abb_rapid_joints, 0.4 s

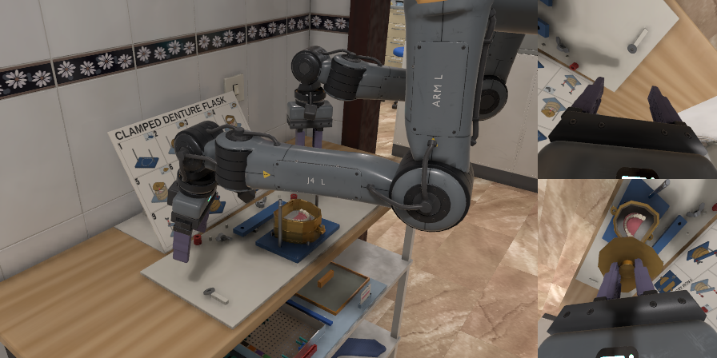R joints 5 4 -38 101 26 -105 57, 392 -58 199, 0 0 -100, 71 71 0, 27. L joints -10 -5 14 105 -11 -80 22, 414 298 141, 24 -1 -97, -41 91 -11, 78. Torso joints 696. Base. Camera -168 791 633, 56 -70 -44, -78 -62 -1
T_ROB_R: MoveAbsJ [5.5,3.9,-38.0,101.4,26.0,-104.8,57.4], vmax, fine, tool0;
T_ROB_R: g_MoveTo 27.1;
T_ROB_L: MoveAbsJ [-10.2,-4.8,13.8,104.8,-11.2,-80.2,21.6], vmax, fine, tool0;
T_ROB_L: g_MoveTo 77.8;
Set_torso [696.2];
Set_base [0.0,0.0,0.0];

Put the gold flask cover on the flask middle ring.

T_ROB_R: MoveAbsJ [4.3,-0.6,-41.1,93.1,20.7,-97.4,50.2], vmax, fine, tool0;
T_ROB_R: g_MoveTo 0.6;
Set_base [-0.1,0.1,0.0];
